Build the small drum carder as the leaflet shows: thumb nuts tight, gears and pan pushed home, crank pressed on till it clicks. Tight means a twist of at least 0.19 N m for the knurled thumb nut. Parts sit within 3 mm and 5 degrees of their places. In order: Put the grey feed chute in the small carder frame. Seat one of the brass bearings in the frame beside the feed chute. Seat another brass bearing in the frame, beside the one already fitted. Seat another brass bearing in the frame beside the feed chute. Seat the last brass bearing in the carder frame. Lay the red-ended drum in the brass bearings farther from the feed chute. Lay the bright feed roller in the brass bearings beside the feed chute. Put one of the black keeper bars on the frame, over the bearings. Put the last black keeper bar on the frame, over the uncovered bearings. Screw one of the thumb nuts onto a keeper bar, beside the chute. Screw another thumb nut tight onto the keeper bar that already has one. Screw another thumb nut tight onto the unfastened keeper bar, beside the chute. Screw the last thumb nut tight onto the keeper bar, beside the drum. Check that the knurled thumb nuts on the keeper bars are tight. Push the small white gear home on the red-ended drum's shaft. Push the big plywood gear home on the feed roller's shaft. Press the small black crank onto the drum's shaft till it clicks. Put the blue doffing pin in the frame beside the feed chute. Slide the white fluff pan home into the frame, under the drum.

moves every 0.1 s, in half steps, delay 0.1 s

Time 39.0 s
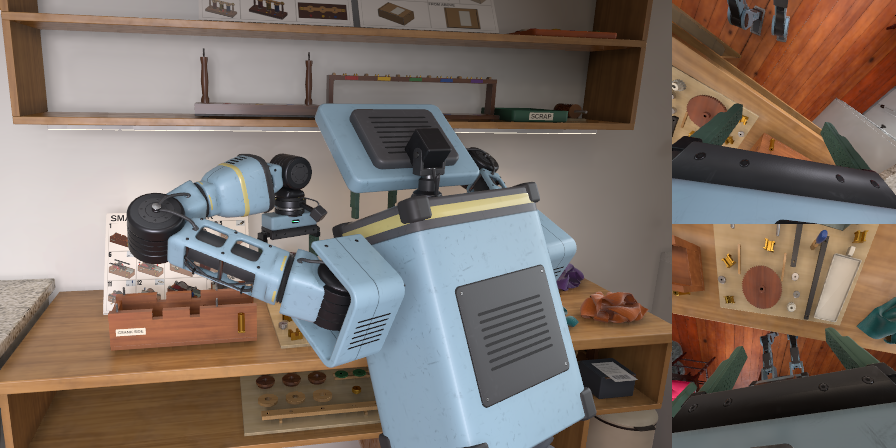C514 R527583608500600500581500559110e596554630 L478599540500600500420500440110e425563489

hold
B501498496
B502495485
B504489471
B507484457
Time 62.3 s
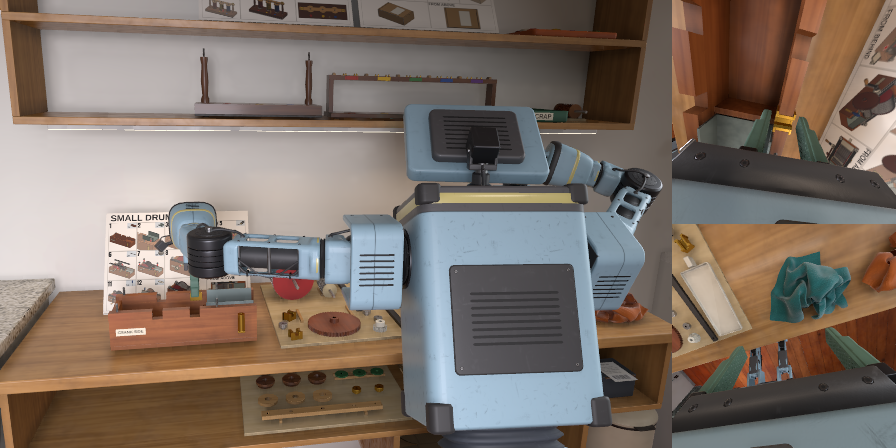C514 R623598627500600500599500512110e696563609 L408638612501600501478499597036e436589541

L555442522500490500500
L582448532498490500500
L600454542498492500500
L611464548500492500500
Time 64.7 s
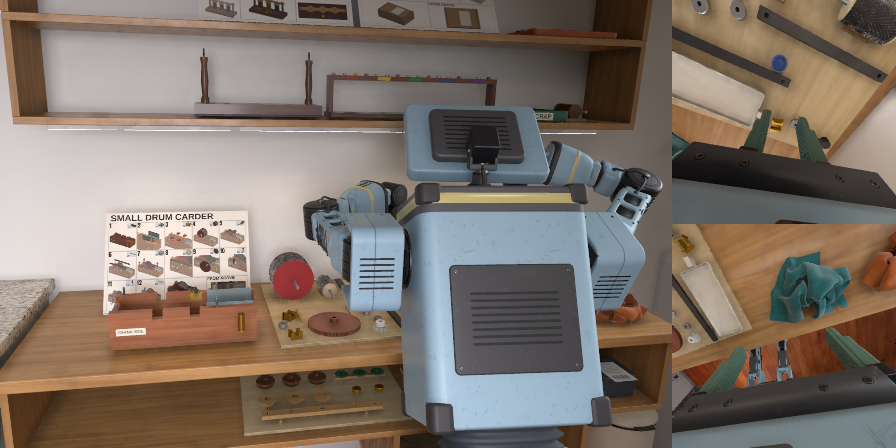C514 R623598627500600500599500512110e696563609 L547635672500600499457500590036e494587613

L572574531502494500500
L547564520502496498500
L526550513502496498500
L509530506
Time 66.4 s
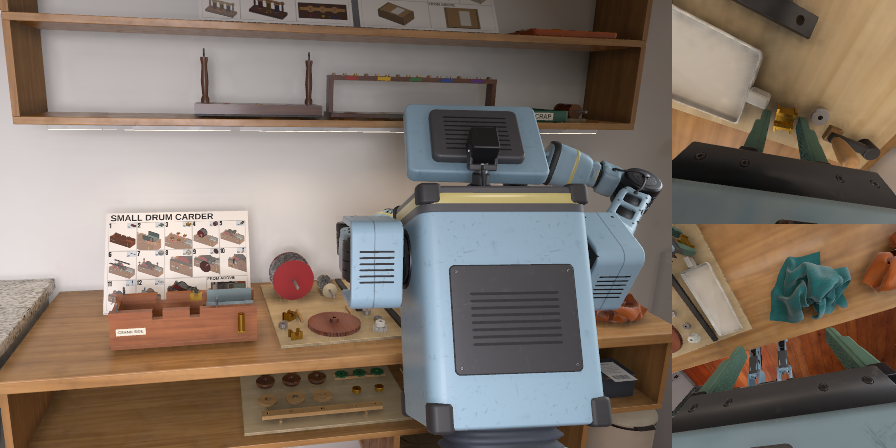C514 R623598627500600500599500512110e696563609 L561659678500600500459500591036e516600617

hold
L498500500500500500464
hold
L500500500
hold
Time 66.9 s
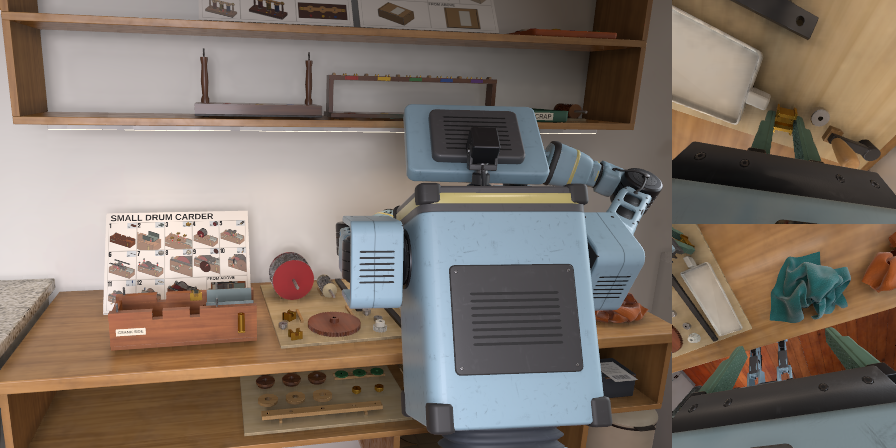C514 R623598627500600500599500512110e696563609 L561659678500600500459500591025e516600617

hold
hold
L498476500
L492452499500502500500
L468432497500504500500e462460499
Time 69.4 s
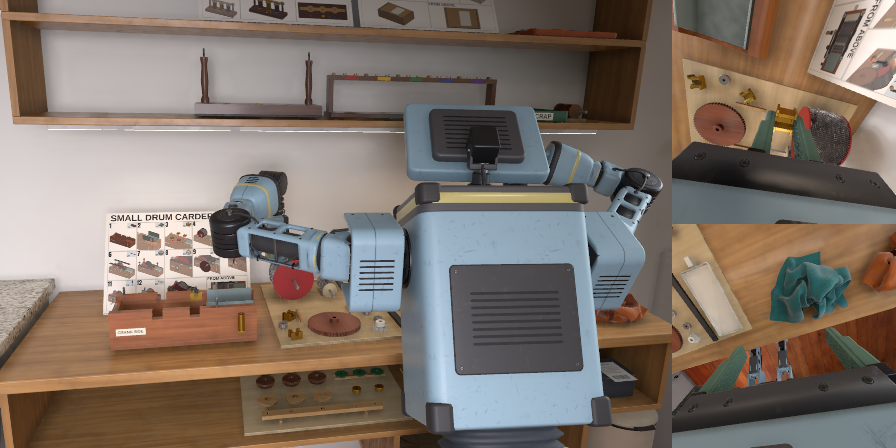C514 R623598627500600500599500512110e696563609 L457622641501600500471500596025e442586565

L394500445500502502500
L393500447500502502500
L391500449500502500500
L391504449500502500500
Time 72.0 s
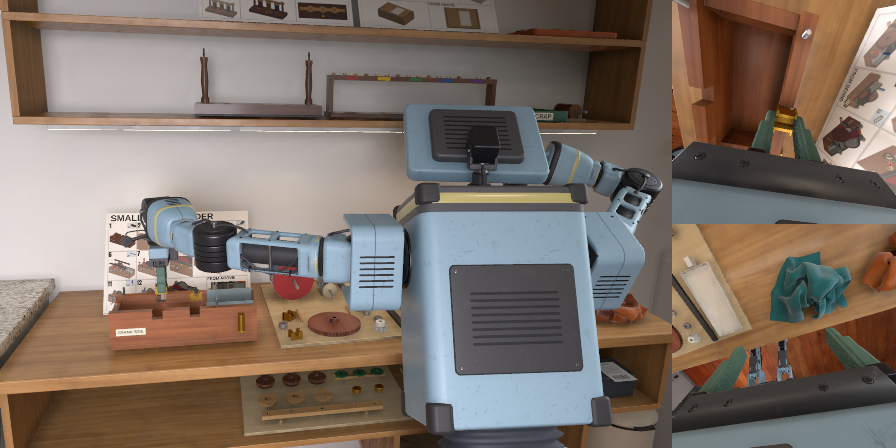C514 R623598627500600500599500512110e696563609 L388636607501600501478500598025e437589549

L500510500
L502510500
L502510500
L502510500
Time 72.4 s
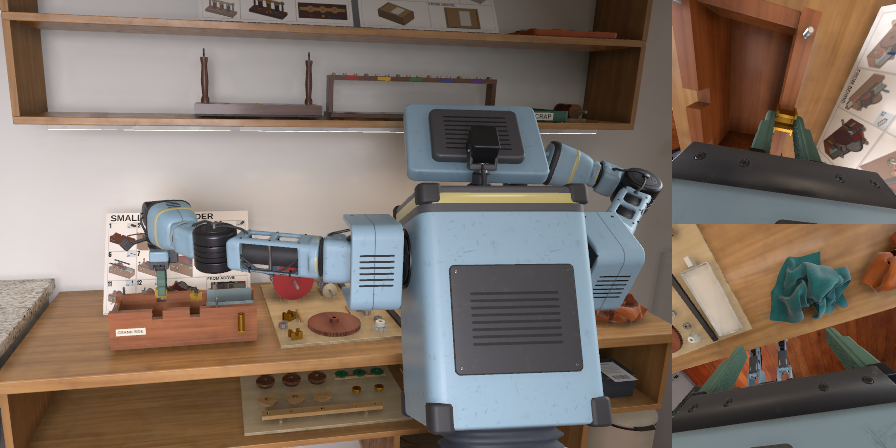C514 R623598627500600500599500512110e696563609 L388639607501600501478500598025e437589549

L502510500
L502510500
L502510500
L502510500
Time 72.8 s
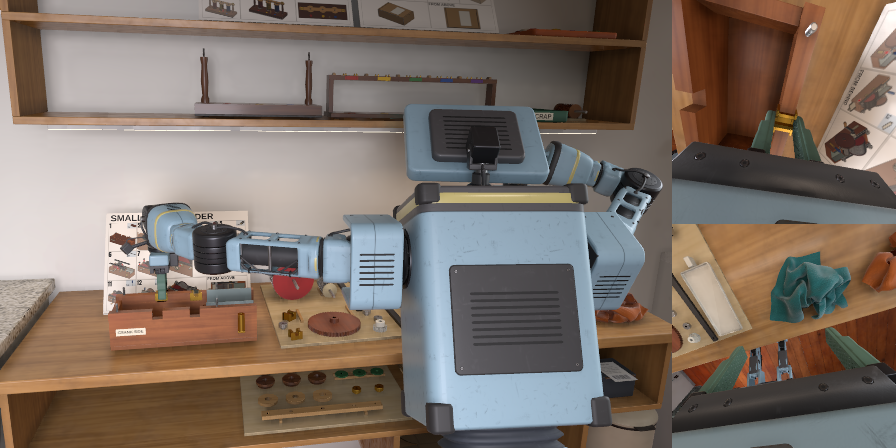C514 R623598627500600500599500512110e696563609 L388641607501600501478499598025e437590549

L502510500
L502512500
L500500500500500500500
hold
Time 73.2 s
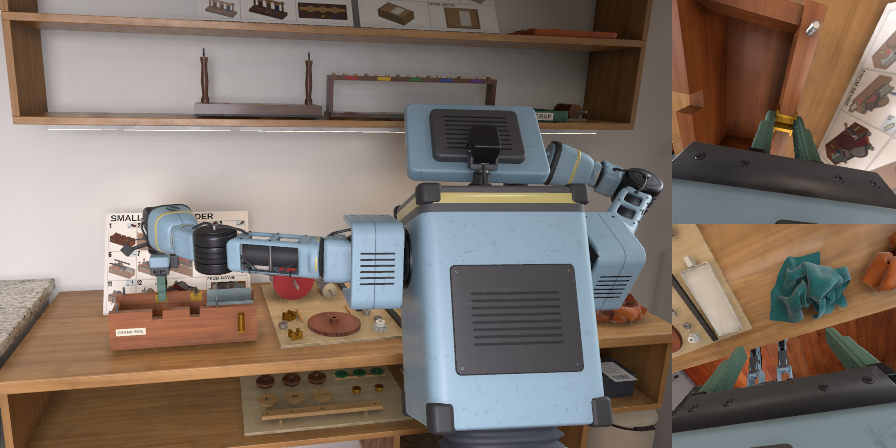C514 R623598627500600500599500512110e696563609 L388642607500600501478499598025e437590549

hold
hold
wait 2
L502500500500500498515
L502500500500500498511
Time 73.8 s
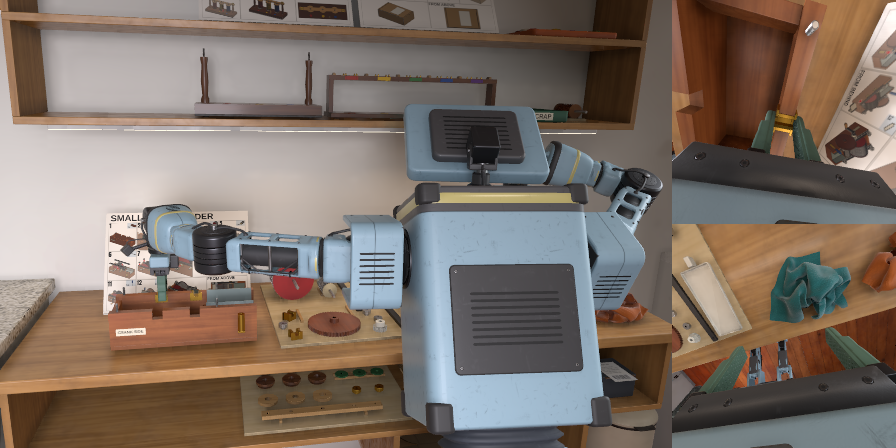C514 R623598627500600500599500512110e696563609 L388642608500600501478499598025e437590549

hold
hold
hold
hold
L500476500
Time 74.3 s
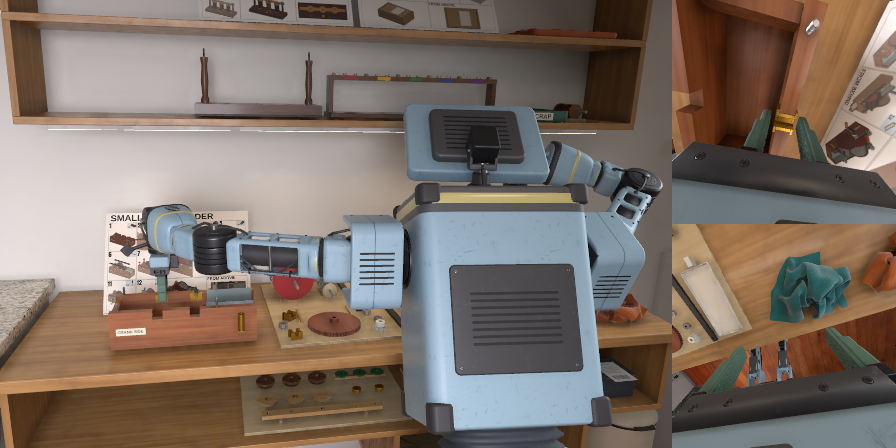C514 R623598627500600500599500512110e696563609 L388642608501600501478499598036e437590549

L504450503500496500500
L529436511500486500500
L557436520500476502500
L585446525500474502500
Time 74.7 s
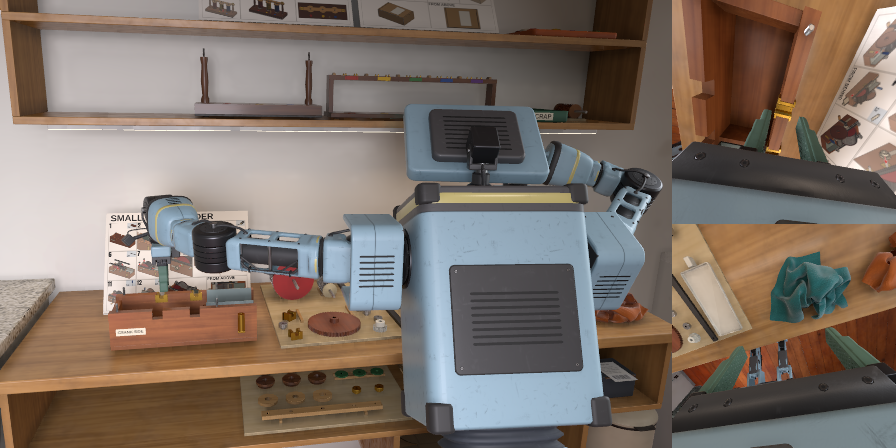C514 R623598627500600500599500512110e696563609 L390633609501600501474499596036e437588548

L605460526500476500500
L620480523498478498500
L624496520498482498500
L625510518500484498500
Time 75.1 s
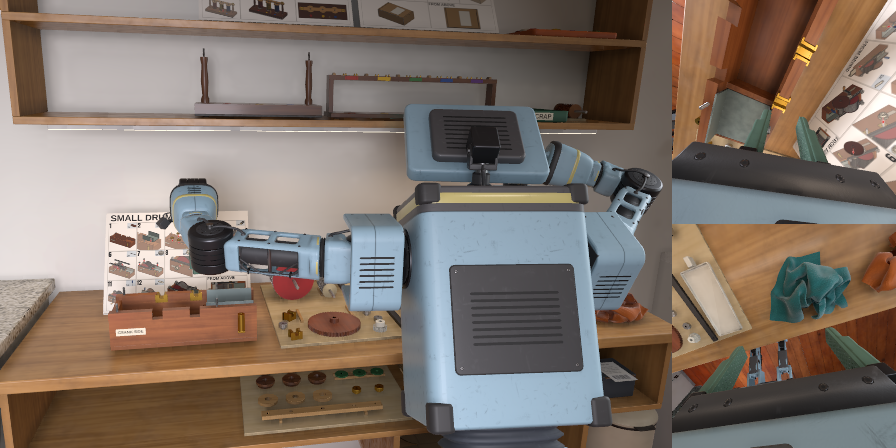C514 R623598627500600500599500512110e696563609 L412624614500600501456499590036e436587543

L627518516500482498500
L626526514498482498500
L624534513498482498500e501502518
L617544514500478498500e502500523
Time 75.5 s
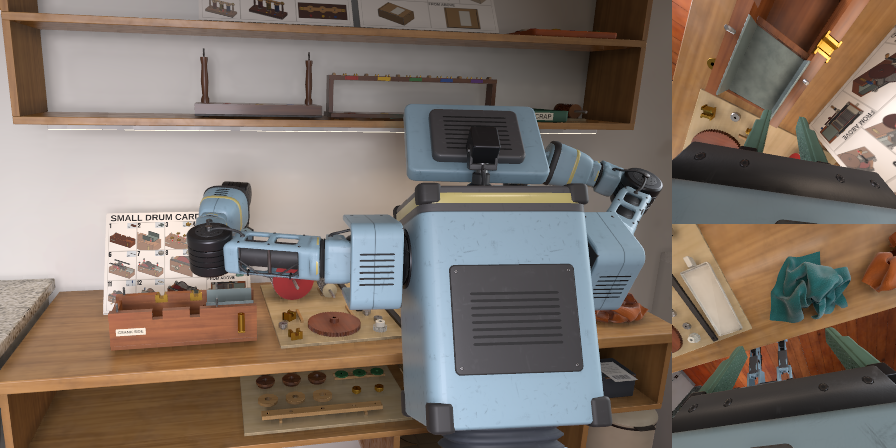C514 R623598627500600500599500512110e696563609 L436626617499600501446499584036e436589542

L613554514500474498500
L599566513498470498500
L583576512498466498500
L555568510500472498500
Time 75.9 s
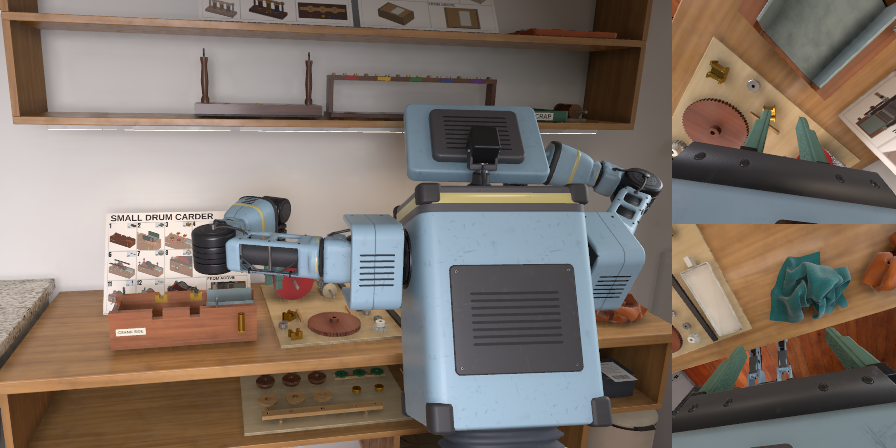C514 R623598627500600500599500512110e696563609 L463639620499600500430499571036e437590549

L532554505500480498500
L514532502500488498500
L504514501
hold
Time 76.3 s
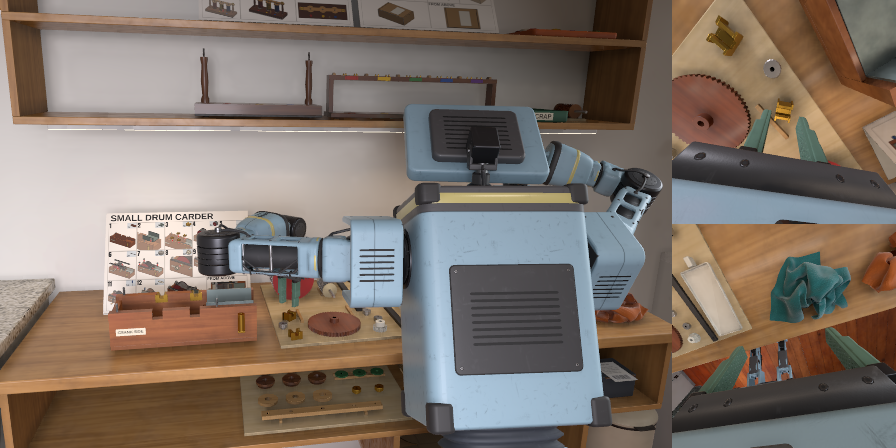C514 R623598627500600500599500512110e696563609 L471650622500600500419500559036e438593553

hold
hold
L500514502500496500500
L502530502500494500500
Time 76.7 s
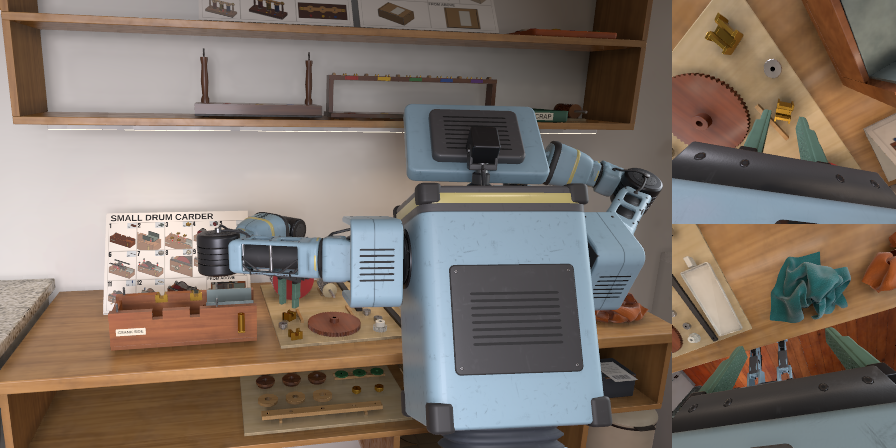C514 R623598627500600500599500512110e696563609 L471651622500600500419500558036e438593553

L502536502500496500500
L500532500
L500520498
L500508500
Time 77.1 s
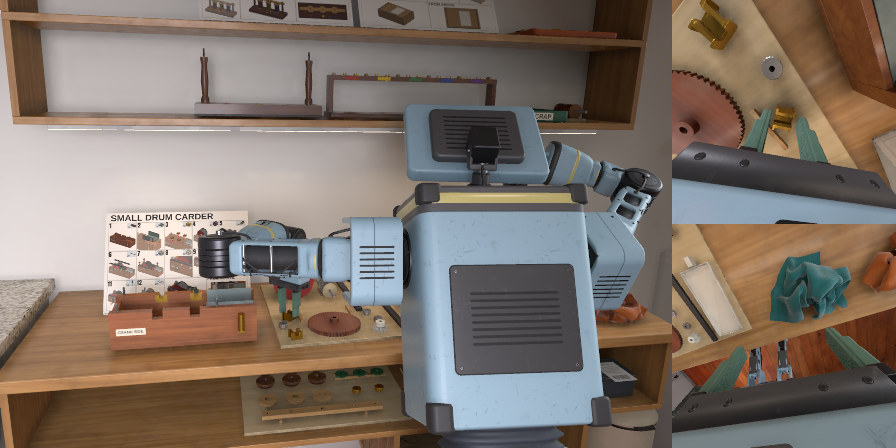C514 R623598627500600500599500512110e696563609 L471657623500600500417500556036e439595554

hold
hold
L500500500500500500464
hold
hold
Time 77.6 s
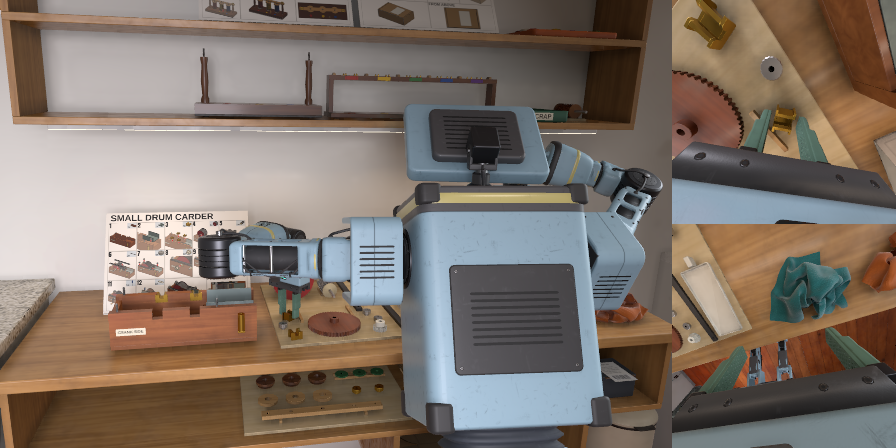C514 R623598627500600500599500512110e696563609 L471658623500600500417500556034e439595554

hold
hold
hold
L500476498500504500500
L495450495500510500500
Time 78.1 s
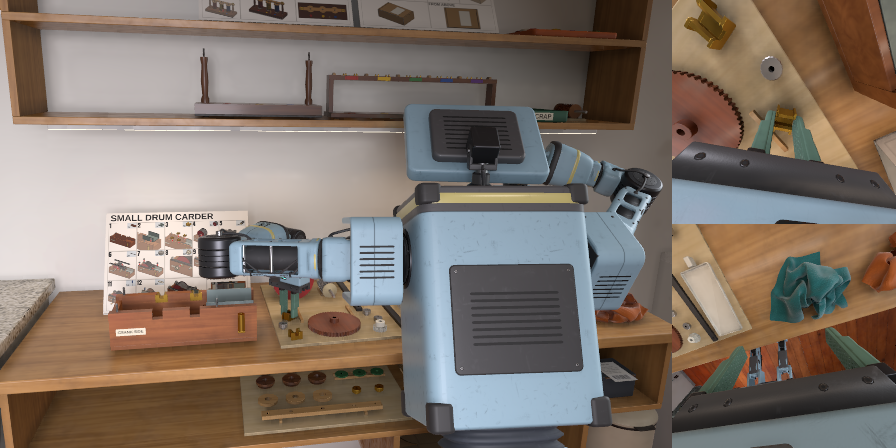C514 R623598627500600500599500512110e696563609 L471658622500600500417500556025e439595554

L478430484500524500500
L458420470500536500500
L439424455500536500500
L424434444500530500500
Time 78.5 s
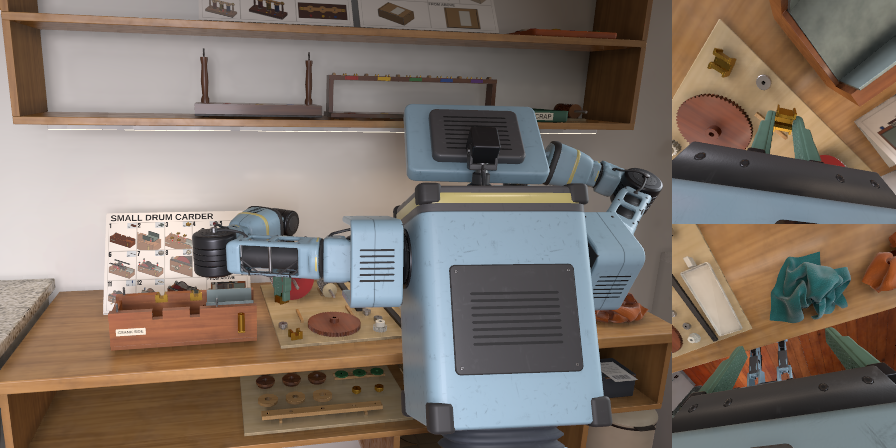C514 R623598627500600500599500512110e696563609 L466645619500600500428500569025e437592548

L415444439500528500500
L411448438500528500500
L409454440500528500500
L405460441500530500500
